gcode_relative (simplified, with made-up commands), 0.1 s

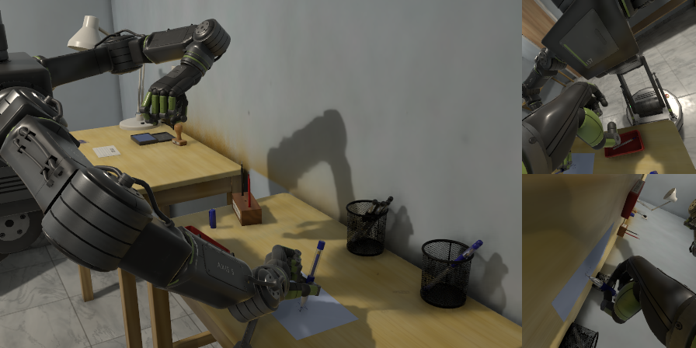R 459 -364 52, 94 2 -34, -3 100 -3, 2, tips 18 33 107, 19 55 108, 6 45 63, -10 43 56, -22 42 51. L 344 45 264, -13 -1 -99, 95 29 -13, 20, tips 17 -23 106, 17 -71 108, 7 -44 74, -10 -40 66, -22 -39 60. Base. Camera -32 -1092 564, 45 83 -33, 88 -48 -2

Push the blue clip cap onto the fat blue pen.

T1 G91 G1 X-0.3 Y10.4 Z-0.3 A0.0 B0.0 C0.0 S0.0
T2 G91 G1 X0.1 Y0.3 Z-0.1 A0.0 B0.0 C0.0 S20.2
